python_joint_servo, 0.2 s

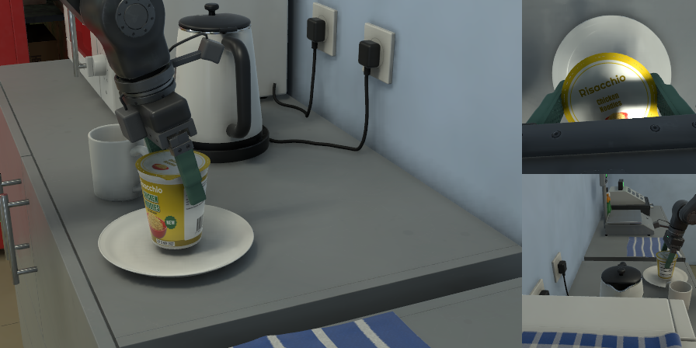R joints -7 25 115 -1 25 3, 456 -18 949, 26 2 -97, 10 -100 0, 91. Torso joints 480. Camera 189 -898 1345, 36 84 -39, 92 -40 0
arm.servo_j([-0.125, 0.436, 2.003, -0.026, 0.441, 0.047])
arm.gripper.move(0.091)
torso.move(0.480)

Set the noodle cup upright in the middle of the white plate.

arm.servo_j([-0.124, 0.462, 2.015, -0.027, 0.400, 0.048])
arm.gripper.move(0.110)
